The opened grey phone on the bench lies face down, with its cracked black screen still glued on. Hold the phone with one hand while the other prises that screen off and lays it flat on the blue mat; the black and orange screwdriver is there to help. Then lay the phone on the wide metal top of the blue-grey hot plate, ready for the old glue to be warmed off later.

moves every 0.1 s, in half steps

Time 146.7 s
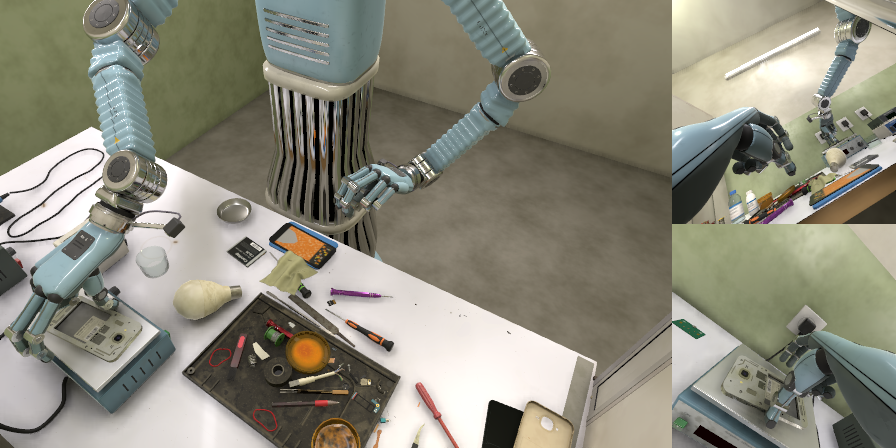C546 R401644333492599489446487417096t516533627i525645627m506645627r491563572l479560562e406576438 L507648402438557446537582544023t516431628i525391627m506392627r491437572l479439562e588591439

R514476523e472488514
R523454537e456478521
R530436547
R535426555
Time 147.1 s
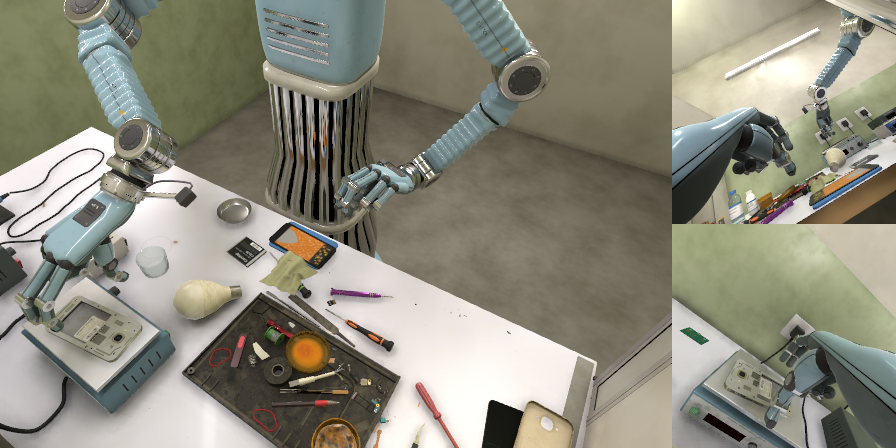C546 R406633341492599488446486417096t516533627i525645627m506645627r491563572l479560562e397572442 L507648402438557446537582544023t516431628i525391627m506392627r491437572l479439562e588591439

R537424557
R531436545
R521454532e480476509
R511476517
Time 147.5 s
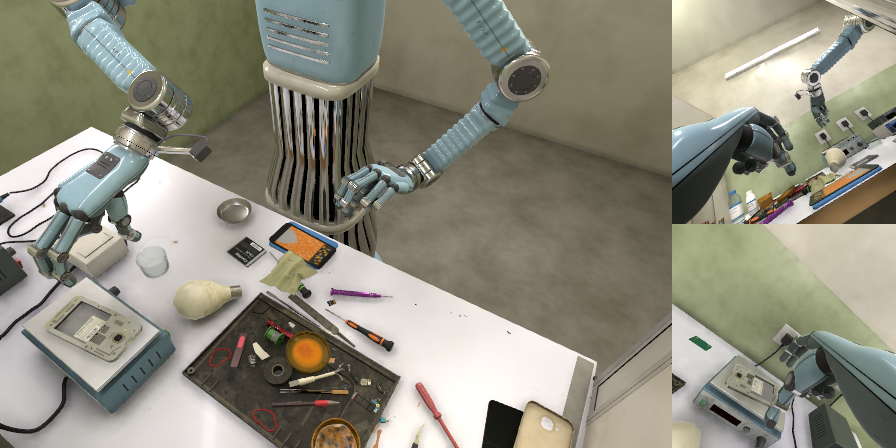C546 R412621350492599488446486417096t516533627i525645627m506645627r491563572l479560562e390568447 L507648402438557446537582544023t516431628i525391627m506392627r491437572l479439562e588591439

hold
hold
hold
hold
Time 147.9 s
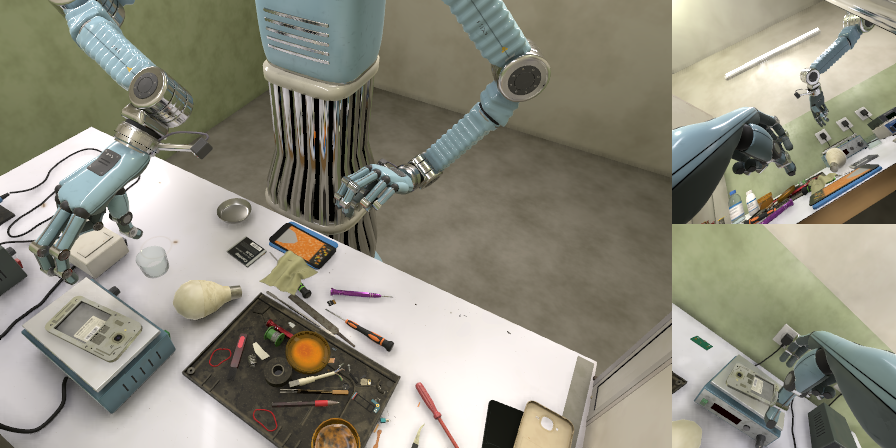C546 R412621350492599489446486417096t516533627i525645627m506645627r491563572l479560562e390567447 L507648402438557446537582544023t516431628i525391627m506392627r491437572l479439562e588591439

hold
hold
hold
hold
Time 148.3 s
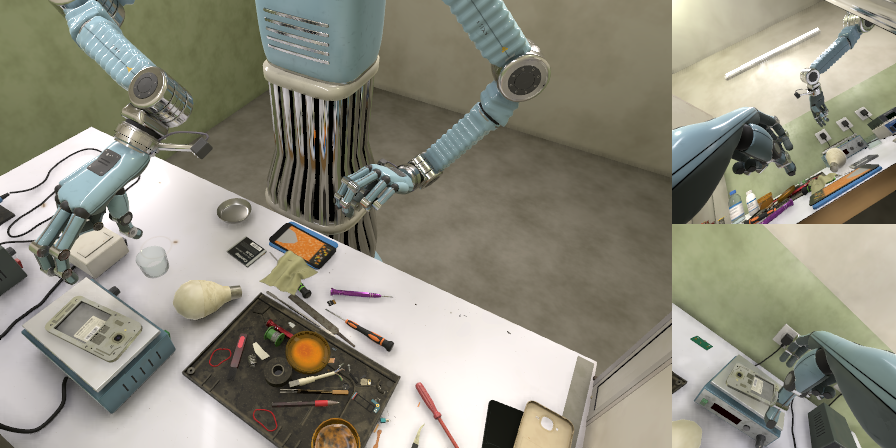C546 R412621350492599489446487417096t516533627i525645627m506645627r491563572l479560562e390567446 L507648402438557446537582544023t516431628i525391627m506392627r491437572l479439562e588591439

hold
hold
hold
hold
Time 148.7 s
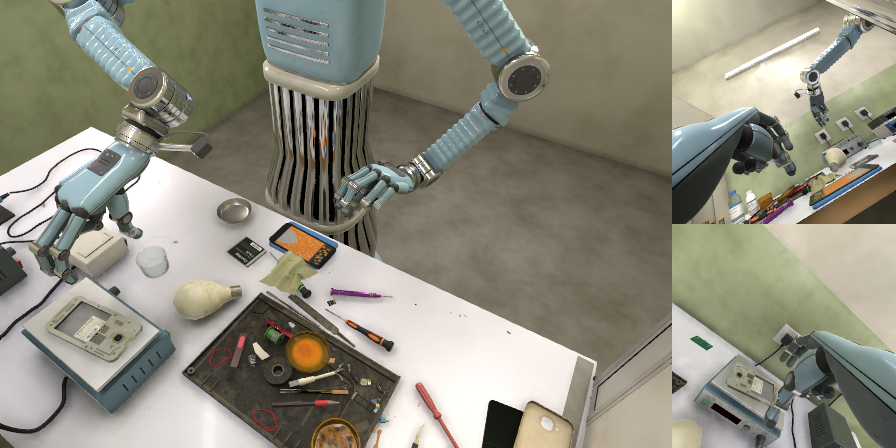C546 R412621350492599489446487417096t516533627i525645627m506645627r491563572l479560562e390567446 L507648402438557446537582544023t516431628i525391627m506392627r491437572l479439562e588591439

done
